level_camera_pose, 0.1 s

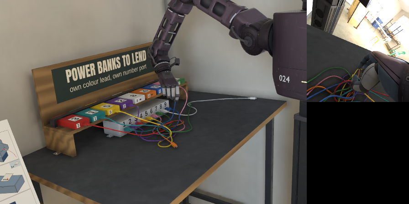R 45 360 1197, 0 100 0, 33 0 -94, 11, tips 15 23 91, 14 56 92, 5 36 62, -8 33 55, -18 33 50. Base. Camera 1322, -2 29 96, 100 9 0
R511590549500600500533500406011t500500500i500500500m500500500r500500500l500500500 B500500500

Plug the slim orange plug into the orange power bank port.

R511590546500600500518500402011m500501500r500500499l500500499
